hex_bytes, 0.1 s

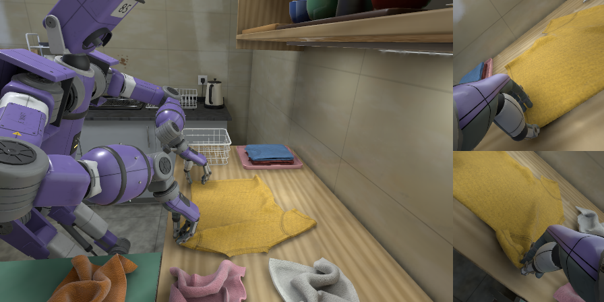R -114 495 582, -25 97 -5, 95 25 18, 0, tips 15 42 126, 23 53 126, 3 52 127, -13 47 122. L -97 505 903, 0 100 0, -99 0 -10, 34, tips 15 -23 124, 21 -71 125, 4 -72 126, -12 -72 121. Base. Camera 528, 1 38 92, 100 -4 0

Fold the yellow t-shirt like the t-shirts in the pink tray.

800800800800800800FFF8008008008008008008008008008008008007FF802822800800800A55800800800800800800800800800800800800800800800
